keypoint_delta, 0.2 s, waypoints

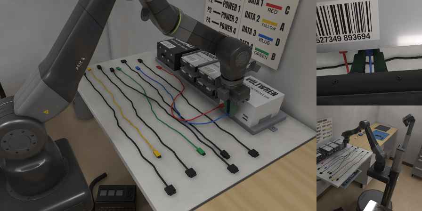R 249 524 682, 15 98 9, 51 1 -86, 13. Base. Camera 575, 0 59 80, 100 -1 0

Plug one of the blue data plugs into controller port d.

R504500502507500490494499512 B500500500
